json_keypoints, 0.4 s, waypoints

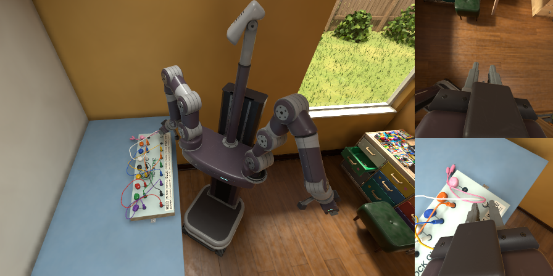R -19 -463 110, -10 -64 -76, -99 11 3, 25. L 110 529 282, -30 55 -78, 87 50 2, 25. Base. Camera 712 248 1043, -63 -32 -70, -50 87 5
{"right": {"points": [-7.1, -386.6, 201.8, 3.6, -466.0, 109.6, -41.5, -460.8, 111.1]}, "left": {"points": [146.5, 463.8, 375.7, 129.9, 540.6, 282.3, 91.1, 518.2, 281.6]}, "base": [0.0, 0.0, 0.000]}

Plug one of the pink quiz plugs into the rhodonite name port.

{"right": {"points": [23.6, -453.1, 254.8, 55.0, -522.0, 155.1, -16.3, -521.6, 157.8]}, "left": {"points": [147.1, 465.0, 375.0, 130.4, 541.7, 281.5, 91.5, 519.3, 280.8]}, "base": [0.0, -0.1, 0.000]}
